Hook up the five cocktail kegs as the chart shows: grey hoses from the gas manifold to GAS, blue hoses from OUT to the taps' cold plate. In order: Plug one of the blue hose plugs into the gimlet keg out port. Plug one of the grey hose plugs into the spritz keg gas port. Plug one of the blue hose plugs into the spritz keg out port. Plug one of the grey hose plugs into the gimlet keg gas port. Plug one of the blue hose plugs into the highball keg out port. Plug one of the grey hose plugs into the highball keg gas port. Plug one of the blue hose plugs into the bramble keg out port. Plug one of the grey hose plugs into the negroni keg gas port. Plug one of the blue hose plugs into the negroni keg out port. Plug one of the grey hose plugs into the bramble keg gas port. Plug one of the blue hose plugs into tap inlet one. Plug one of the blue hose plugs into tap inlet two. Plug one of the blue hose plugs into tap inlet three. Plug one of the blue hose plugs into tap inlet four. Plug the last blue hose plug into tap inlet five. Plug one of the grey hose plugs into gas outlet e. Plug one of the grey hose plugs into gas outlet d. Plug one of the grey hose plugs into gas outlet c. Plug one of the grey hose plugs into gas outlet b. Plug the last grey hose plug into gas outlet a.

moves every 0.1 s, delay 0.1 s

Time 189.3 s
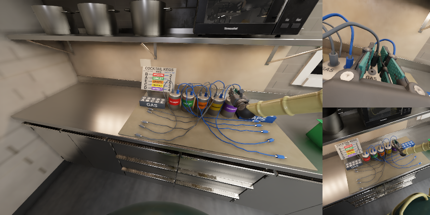C537 R633596427520500598598500480018e654516286

R504503500
R502505500
R500506500
R499506500
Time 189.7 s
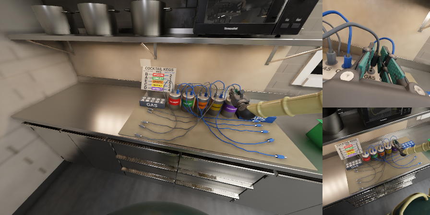C537 R634598427519500598598500481018e654518287

R499505500
R499505500e498501505
R499507500
R499509500
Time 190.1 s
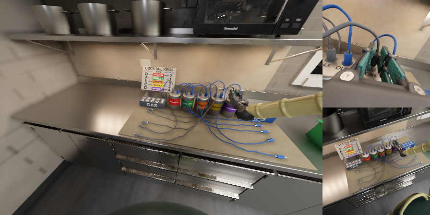C537 R634600427520499598598500481018e654519288

R499512500
R499513500
R499514500
hold
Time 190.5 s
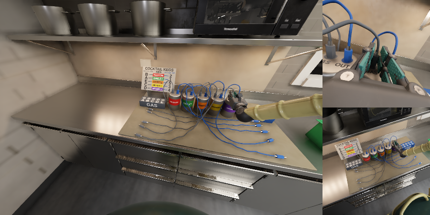C537 R634603427520498598598500480018e655522291

hold
hold
R500504500
R499501501
